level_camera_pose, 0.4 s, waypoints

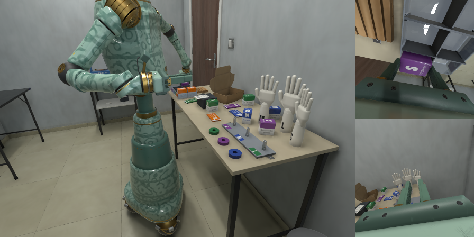R 25 148 635, 97 -1 23, 23 -1 -97, 20. L 45 449 1723, -8 95 29, -97 0 -26, 72. Base. Camera 525, -2 43 90, 100 5 0
R506537409597499523523499403020 L511612681492595529403500474072 B500500500

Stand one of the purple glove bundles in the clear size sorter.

L511611681492595529403500474075
